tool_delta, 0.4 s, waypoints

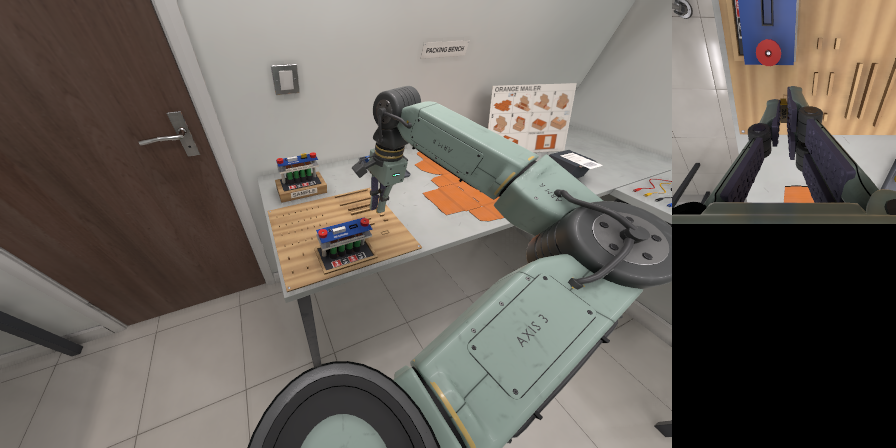R 119 388 473, 0 100 1, -36 -1 93, 6. Base. Head 4 44. Camera 517, 0 70 72, 100 0 0

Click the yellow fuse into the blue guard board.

R576487488501501500494 B500500500 E499500
